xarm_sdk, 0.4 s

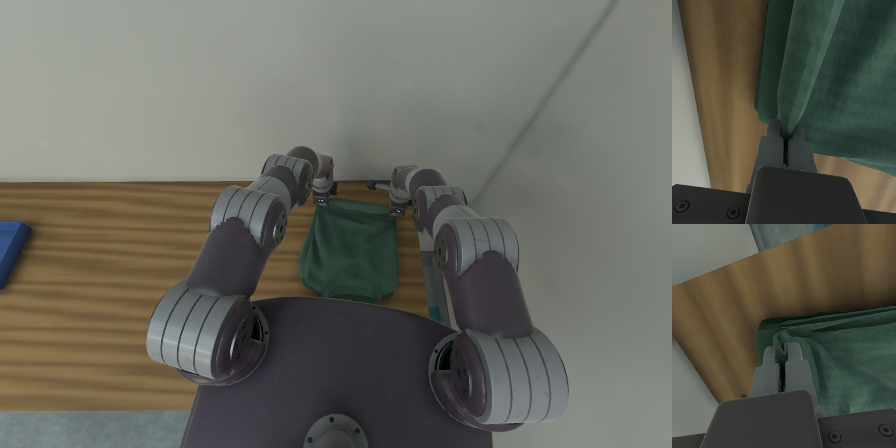R 576 -104 89, 13 0 -99, -99 -1 -13, 9. L 580 130 92, 14 0 -99, -99 -1 -14, 8. Base. Head 8 62. Camera 9 9 1024, 46 7 -88, 14 -99 0
right.set_servo_cartesian([576.4, -104.0, 89.1, -172.4, -0.2, -89.5])
right.set_gripper_position(82)
left.set_servo_cartesian([579.8, 129.8, 92.4, -172.1, -0.2, -89.3])
left.set_gripper_position(73)
base.move(0.0, 0.0, 0.0)
head.move(8.1, 62.0)

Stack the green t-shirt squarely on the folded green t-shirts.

right.set_servo_cartesian([588.5, -104.0, 70.8, -170.8, 0.0, -89.5])
right.set_gripper_position(50)
left.set_servo_cartesian([591.5, 130.6, 74.5, -170.3, -0.3, -89.7])
left.set_gripper_position(48)
base.move(0.2, 0.0, 0.0)
